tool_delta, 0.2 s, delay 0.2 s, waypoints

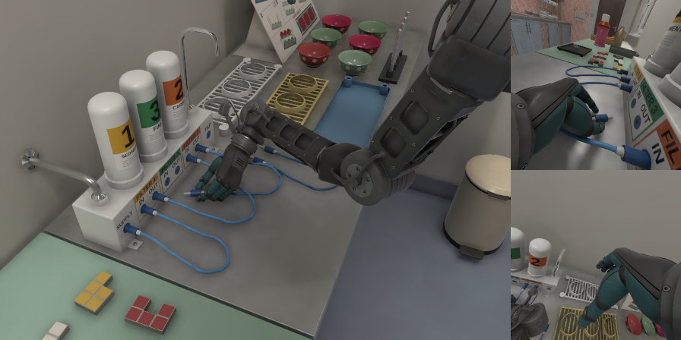R 28 331 964, -9 100 -1, -77 -7 63, 96, tips 15 -12 123, 21 106 124, 4 106 125, -13 107 122. L -129 724 758, -71 70 -6, -10 -1 99, 11, tips 15 -28 124, 15 -65 125, 6 -43 74, -10 -40 66. Base. Camera 737, 0 65 76, 100 0 0

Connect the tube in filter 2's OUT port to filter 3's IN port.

R500500500 L499501502500500500499t499500500i500500500m500500500r500500500 B500500500
